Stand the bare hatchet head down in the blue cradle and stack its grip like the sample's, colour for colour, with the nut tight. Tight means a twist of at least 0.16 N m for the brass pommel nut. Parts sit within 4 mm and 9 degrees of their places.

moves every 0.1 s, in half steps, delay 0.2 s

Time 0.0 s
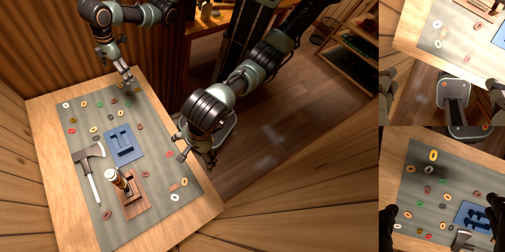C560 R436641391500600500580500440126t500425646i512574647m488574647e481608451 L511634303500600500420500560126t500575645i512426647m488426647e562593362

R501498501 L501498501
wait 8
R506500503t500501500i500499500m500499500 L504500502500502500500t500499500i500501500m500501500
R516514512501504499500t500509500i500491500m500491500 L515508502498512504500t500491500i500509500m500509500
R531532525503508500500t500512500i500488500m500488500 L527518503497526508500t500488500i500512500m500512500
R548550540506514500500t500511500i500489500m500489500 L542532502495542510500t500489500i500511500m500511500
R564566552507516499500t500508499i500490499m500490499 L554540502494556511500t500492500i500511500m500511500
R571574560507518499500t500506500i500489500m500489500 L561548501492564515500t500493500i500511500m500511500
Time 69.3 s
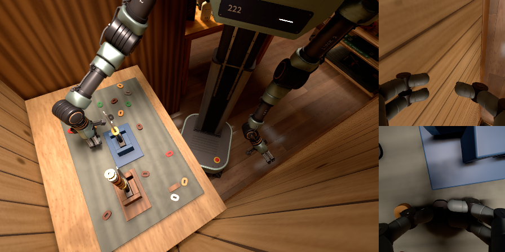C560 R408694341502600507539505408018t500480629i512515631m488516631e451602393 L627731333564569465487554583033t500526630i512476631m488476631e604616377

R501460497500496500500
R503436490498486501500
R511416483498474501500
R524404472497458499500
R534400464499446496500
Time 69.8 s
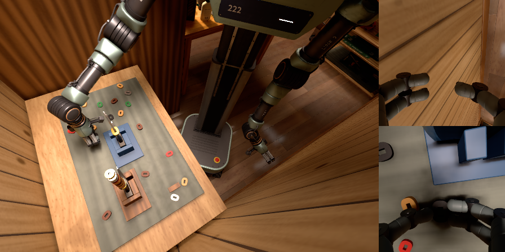C560 R408687340502600506543505410018t500480630i512515631m488515631e450601398 L627731333564569465487554583033t500526630i512476631m488476631e604616377

R542400459495440493500
R547400455493438492500
R551400458491440493500
R551398460487444494500
R557398464482446498500
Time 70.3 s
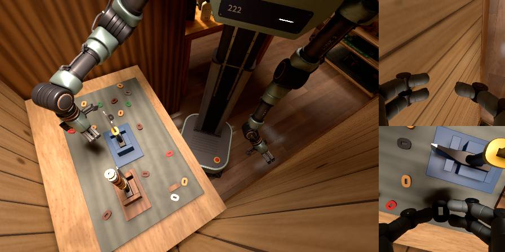C560 R417662330502600503579500439018t500480630i512515631m488515631e445597402 L627731333564569465487554583033t500526630i512476631m488476631e604616376

R560404472480448503500
R564412483479446508500
R567414490481442511500
R562424505490436514500
R551434517502434516500
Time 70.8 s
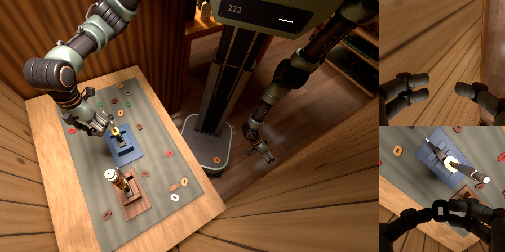C560 R431637321503599490599496485018t500480630i512515631m488515631e441593405 L627731333564569465487554583033t500526630i512476631m488476631e604616377

R535450525508438516500
R522466530511448513500
R509484531512462508500
R502500529509474507500
R499506520506486504500
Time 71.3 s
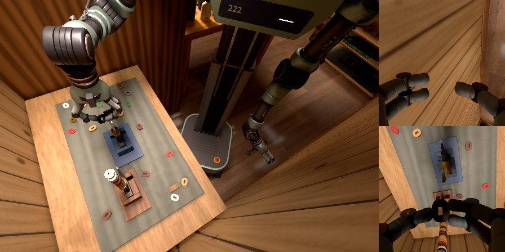C560 R442622325496599489592508538018t500480630i512515631m488515631e439591406 L627731333564569465487554583033t500526630i512476631m488476631e604616376

hold
hold
hold
R497502514499496498500
R492508524499492496500
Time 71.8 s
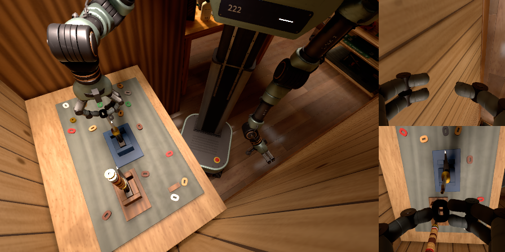C560 R441623329494600493586509550018t500480630i512515631m488515631e438590408 L627731334564569465487554583033t500526630i512476631m488476631e604616376

R491510527499494496500
R495510521499496496500
R498512511
R500512504
R503514501
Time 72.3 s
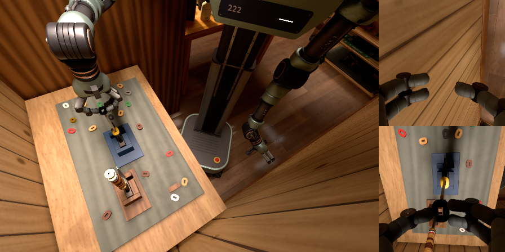C560 R440625334497600493584507553018t500480630i512515631m488515631e431578415 L627731334564568465487555583033t500526630i512476631m488476631e604616377

R503516501
R503524503
R503532503
R503542501
R503550501
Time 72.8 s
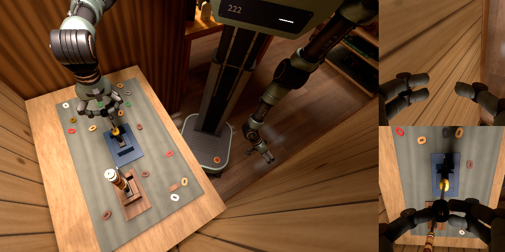C560 R439630334497600493584507554018t500480630i512515631m488515631e432580417 L627731333564569465487554583033t500526630i512476631m488476631e604616376

R503556501
R503556501
R503542501
R503524501
R503510501
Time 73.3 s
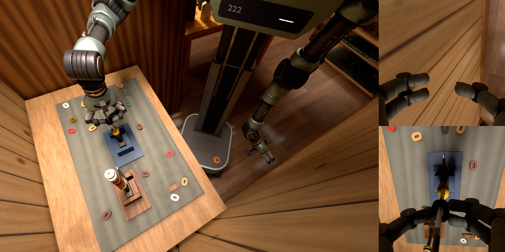C560 R439643334497600493584506554018t500480630i512515631m488515631e442592417 L627731333564569465487554583033t500526630i512476631m488476631e604616376

R503506501
hold
hold
hold
R503494501t500503498i500498499m500498499
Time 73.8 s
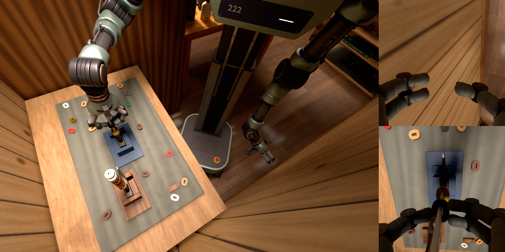C560 R439648334497600492584507554018t500480630i512515631m488515631e445594418 L627731334564569465487554583033t500526630i512476631m488476631e604616376

R501490504t500500499i500499500m500499500
R500478506t500498500i500502500m500502500
R497476514499502496500t500497500i500503500m500503500
R488500532496506489500t500495500i500507500m500507500
R478530551496512482500t500491500i500513500m500512500
R463554563495522481500t500493500i500511500
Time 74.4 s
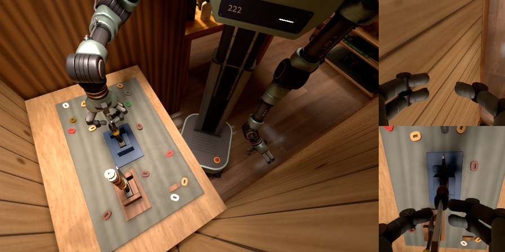C560 R439645335498600492585506553021t500479629i512516631m488517631e441590419 L627731333564569465487554583033t500526630i512476631m488476631e604616376

R447560564494532483500
R425546556502542493500
R407528543511550500500
R398510531518554502500
R399500527523554498500
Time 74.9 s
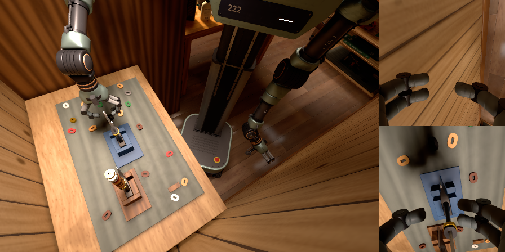C560 R427656349508599488595496532041t500470629i512529631m488528631e427565428 L627731334564568465487555583033t500526630i512476631m488476631e604616376

R407500526518550496500
R420504527511542494500
R434502524505532496500
R450500521502526499500
R473498512501514502500
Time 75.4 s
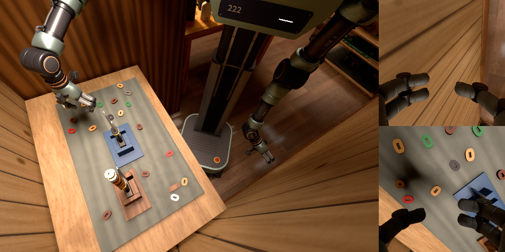C560 R402659357508600500599492487041t500470629i512529631m488528631e428569424 L627731333564569465487554583033t500526630i512476631m488476631e604616376

hold
hold
hold
R503502501 L503504501e500504500
R503514501500500500500e502520499 L501516502e500516500
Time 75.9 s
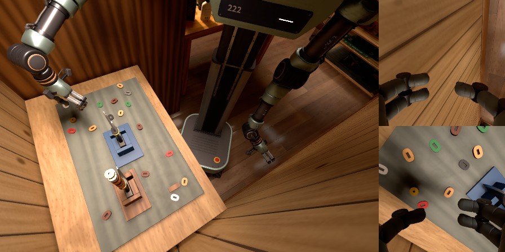C560 R395659359509600500597491475041t500470629i512529631m488528631e427569422 L627731334564569465487554583033t500526630i512476631m488476631e604616376

R503532501e501538497 L501534502e499532496
R503546501e504552499 L500548500e496544482
R503552501e506558498 L502556499e491544459
R503548501e504554499 L502552499e493544470
R502542499e502546499 L503544501e499544498
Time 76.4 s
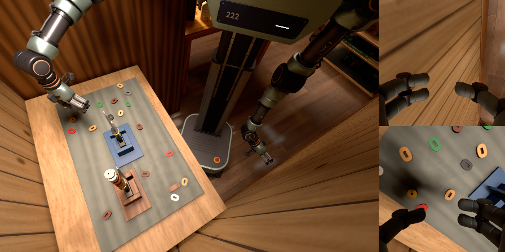C560 R395665359509600500597491475041t500470629i512529631m488528631e428576422 L627737334564569465487554583033t500526630i512476631m488476631e604622374

R503538501e500542500 L501542504e502544512
R503528503e494530502 L501532502e507542536
R501514502e492516503 L501518502e509530541
R501502502
hold
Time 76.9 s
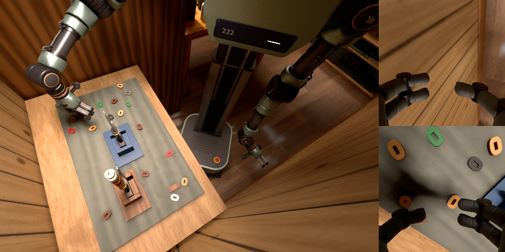C560 R395677359509600500597491475041t500470629i512529631m488528631e428588422 L627749333564569465487554583033t500526630i512476631m488476631e604633373

hold
hold
R492498507500514500500
R480498516503532501500
R468500523503552501500
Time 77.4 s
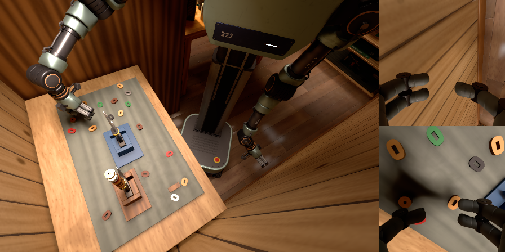C560 R395678359509600500597491475041t500470629i512529631m488528631e428588422 L627750334564569465487554583033t500526630i512476631m488476631e604635377

R463502526503564501500
R457502533503574503500
R453500534503580503500
R450500538503582503500
R447502536503582503500
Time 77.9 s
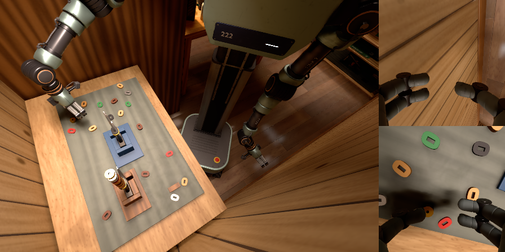C560 R386678365508600498575493434041t500470629i512529631m488528631e427586422 L627750334564569465487554583033t500526630i512476631m488476631e604635377

R448502538501582504500
R451502540501584504500
R456500537502582506500
R463502533500580506500
R467502531500580506500
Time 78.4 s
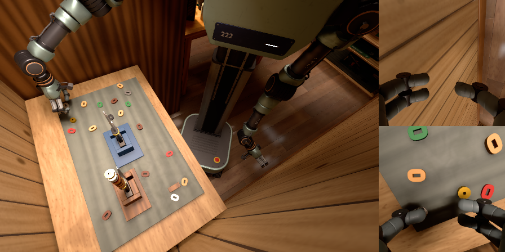C560 R372679375503600496510496401041t500470629i512529631m488528631e426586422 L627750334564569465487554583033t500526630i512476631m488476631e604635377

R470504528500576506500
R476510522498566505500
R480518520498554505500
R488526513499536503500
R498528505501518502500
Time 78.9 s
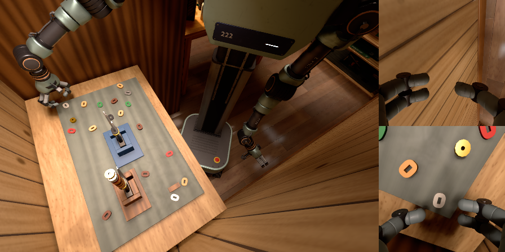C560 R363681382496600496446495416041t500470629i512529631m488528631e427587421 L627750334564569465487554583033t500526630i512476631m488476631e604635377

R503518501501508502500
hold
R503498501
hold
hold
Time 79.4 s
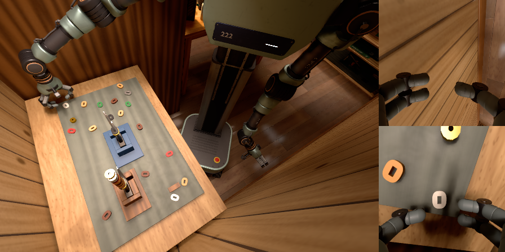C560 R361687383494600497432494427041t500470629i512529631m488528631e429593418 L627750334564569465487554583033t500526630i512476631m488476631e604635377

R504498500498506501500t500505500i500495500m500496500
R509498501497512499500t500504499i500498499m500498499
Rt500504500i500497500m500497500
R504496500500504500500t500501500i500499499m500499499
Rt500502499i500497499m500498499
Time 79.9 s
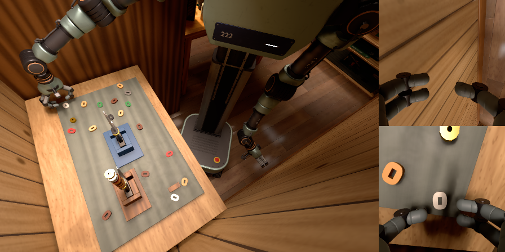C560 R362687383494600496429493430036t500473629i512526631m488526631e429592419 L627750334564569465487554583033t500526630i512476631m488476631e604635377

Rt500498500i500499500m500499500
R503500501t500500501i500499500
R503512501t500501500i500499500m500499500
R501524502498502501500t500500501i500500501m500500501
R500528500t500501500
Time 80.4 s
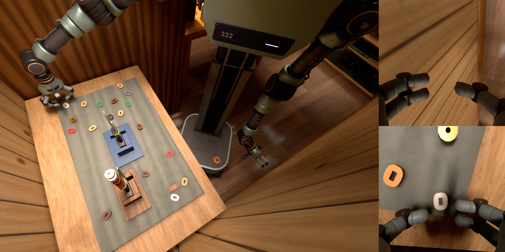C560 R362687383494600497428493431034t500474629i512525630m488525630e429592419 L627750334564569465487554583033t500526630i512476631m488476631e604635377

R502528499
R502520499
R503514501i500500499
hold
Rt500499500
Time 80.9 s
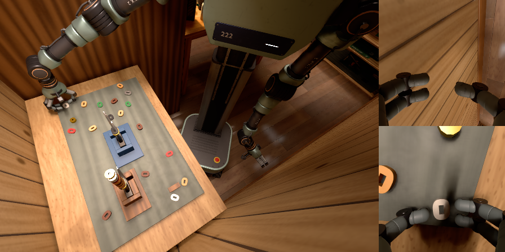C560 R362694383494600496427493432033t500475629i512525631m488525631e431598413 L627750334564569465487554583033t500526630i512476631m488476631e604635377

hold
hold
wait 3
R500496500
hold
R503496501
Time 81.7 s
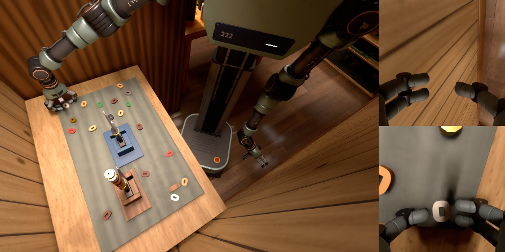C560 R362695383494600496427493432033t500474629i512525630m488525631e431599412 L627750334564569465487554583033t500526630i512476631m488476631e604635377

hold
Rt500504500i500496500m500495499
Rt500508500i500492500m500492499
Rt500502499i500499500m500498499
Rt500501500i500498500m500497500
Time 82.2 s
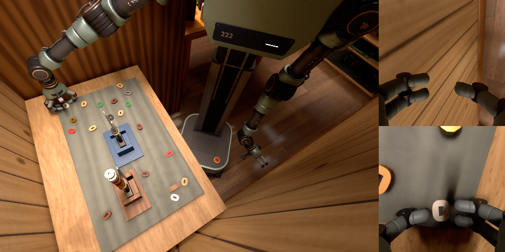C560 R362695383494600496427493432029t500476629i512523630m488523631e431599412 L627750334564569465487554583033t500526630i512476631m488476631e604635377

Rt500501500i500495500m500495500
Ri500495500m500495500
Rt500504500i500495500m500495500
Rt500504500
Rt500500499i500499500m500499500
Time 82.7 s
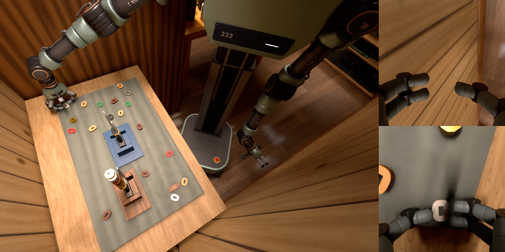C560 R362695383494600496427493432019t500480629i512516630m488516630e431599412 L627750334564569465487554583033t500526630i512476631m488476631e604635377

Rt500502498i500498498m500497498
Rt500503497i500496497m500496497
Rt500504498i500496498
Rt500505498i500495498m500495498
R503496501
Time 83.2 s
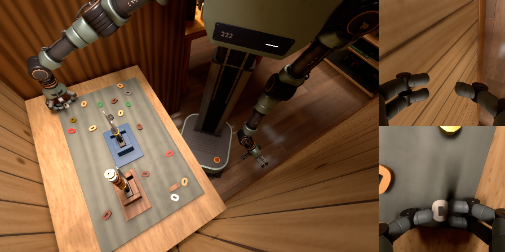C560 R362695383494600496427493432018t500480629i512516630m488516630e431599412 L627750334564569465487554583033t500526630i512476631m488476631e604635377

R503494501
R503492501t500506498
R500488500
R498472501500498500500
R497450499502492499500
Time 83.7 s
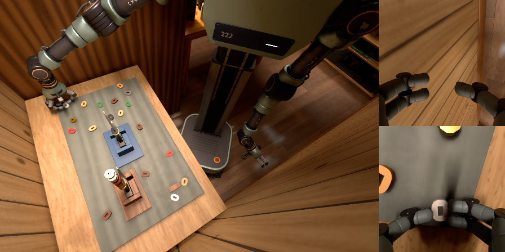C560 R362694383494600496427493432018t500480630i512515630m488515630e431598412 L627750334564569465487554583033t500526630i512476631m488476631e604635377

R509428484504472494500
R526416467506452487500
R538414452506436483500 L502500499
R546418445508426480500
R553422440505422479500
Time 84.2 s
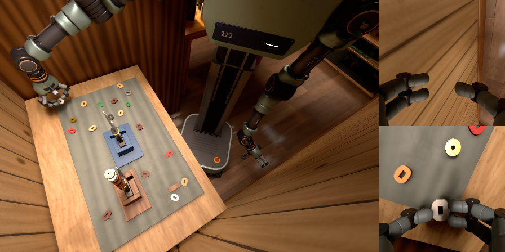C560 R364679379500600499445499416018t500480630i512515630m488515630e427590418 L627750334564569465487554583033t500526630i512476631m488476631e604635376

R557426441504424482500
R563428440503426484500
R571430438501430487500
R577430437500432489500
R582430438497434492500
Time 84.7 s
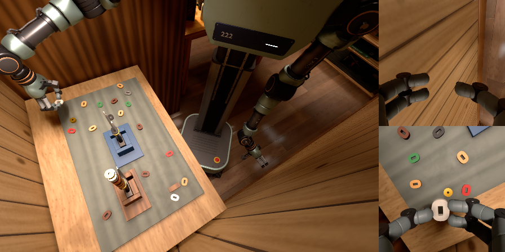C560 R379660363514599508512507401018t500480630i512515630m488515630e424584415 L627750333564569465487554583033t500526630i512476631m488476631e604635376

R586428438494436496500
R587428440490438495500t500506496i500496499
R585424441486436497500
R581424442482436496500
R583428448479434495500
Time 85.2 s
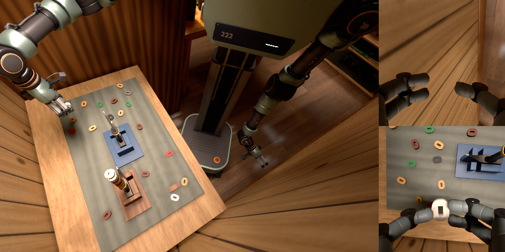C560 R400641346512599511566501424018t500480630i512515631m488515631e422581414 L627750334564569465487554583033t500526630i512476631m488476631e604635376

R585432452479432495500
R587440459479426495500
R586454466482424496500
R587468474484420497500
R582480480485420499500
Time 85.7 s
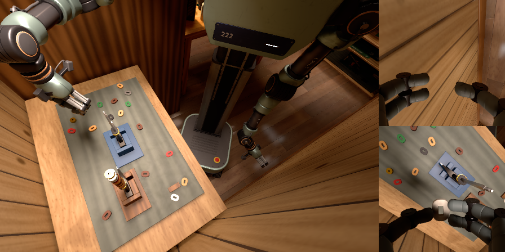C560 R421625333511599501597489478018t500480629i512516631m488516631e421578411 L627750334564569465487554583033t500526630i512476631m488476631e604635376

R571490489487428500500
R556496496492442501500
R543502501494454500500
R530508502496468500500
R516506503498484501500
